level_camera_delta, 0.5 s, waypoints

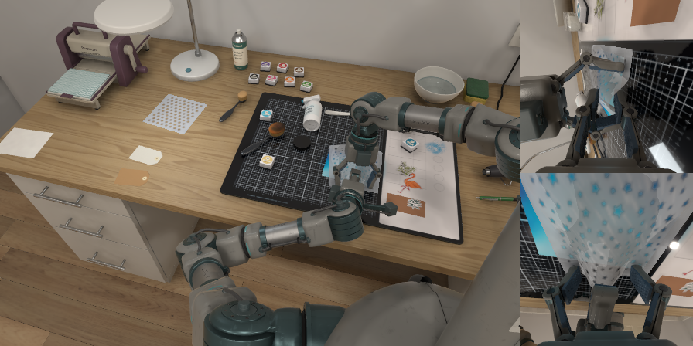R 230 773 602, -3 97 -24, 100 1 -8, 78. L 225 750 600, 30 42 85, -15 91 -40, 23. Base. Camera 788, -2 77 64, 100 2 0

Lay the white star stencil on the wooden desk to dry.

R496507499498500500504 L498506499500500500491 B500500500
